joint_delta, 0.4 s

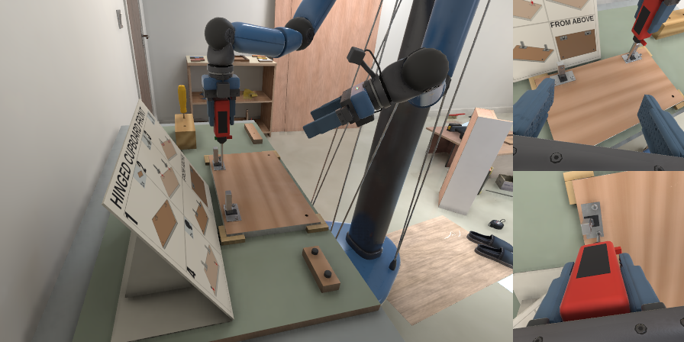R joints -23 36 62 -1 -98 -60, 600 4 195, 0 -1 -100, -99 11 0, 46. L joints 34 -9 120 52 -90 116, 462 260 267, 62 -53 -57, -65 -76 0, 94. Torso joints 818. Base. Camera 821 769 483, -35 -80 -49, -92 38 4

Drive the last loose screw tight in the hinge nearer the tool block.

R505493552501450490490 L501499502501499499500 B500500500
